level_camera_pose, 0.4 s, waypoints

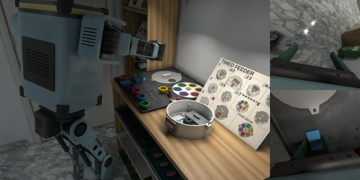R 29 619 1337, 0 100 -2, 40 -2 -92, 56. L -607 996 1130, -50 76 -41, -86 -41 29, 110. Base. Camera 1454, -1 47 88, 100 1 0
R507655584500600498540498408056 L348749532450576459414459529110 B500500500

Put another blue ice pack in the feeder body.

R507657584500600498540498408056 L348749533
